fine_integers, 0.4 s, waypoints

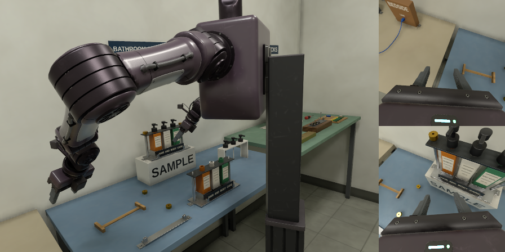R 435 -322 246, 64 9 -77, 14 -99 0, 60. L 505 316 246, 64 -10 -77, -14 -99 1, 60. Base. Camera -142 786 589, 40 -89 -22, -91 -40 -7
43455,-32196,24586,-29031,-1991,-10581,5970,50510,31604,24578,28933,-2007,10536,5951,0,0,0

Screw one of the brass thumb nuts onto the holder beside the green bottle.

40973,-30800,24519,-28972,-3439,-9702,4570,50512,31769,24523,28935,-1996,10530,5951,3,-21,-1
